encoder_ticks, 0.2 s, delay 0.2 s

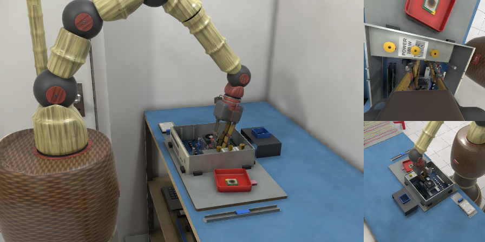R joints -5 25 32 83 -3 55 82, 562 38 57, -27 -7 -96, -92 -26 28, 27. Torso joints 250. Camera 184 -1145 686, 19 90 -39, 98 -20 1
1987,2337,2411,2992,2013,2677,2976,27,250

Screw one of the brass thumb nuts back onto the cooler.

1988,2334,2413,2997,2012,2672,2976,27,250
